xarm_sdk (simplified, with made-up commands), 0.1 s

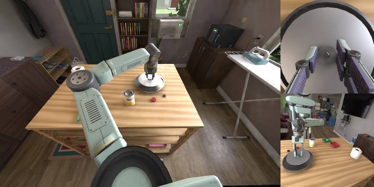R 815 -206 77, 38 -13 -92, -33 -94 0, 31. Base. Camera 235 -15 521, 67 -13 -73, -19 -98 0
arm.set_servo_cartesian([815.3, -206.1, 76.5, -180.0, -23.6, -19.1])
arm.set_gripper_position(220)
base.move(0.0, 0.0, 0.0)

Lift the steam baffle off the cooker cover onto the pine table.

arm.set_servo_cartesian([818.2, -201.6, 97.6, -180.0, -23.6, -19.2])
arm.set_gripper_position(165)
base.move(0.0, 0.2, 0.0)
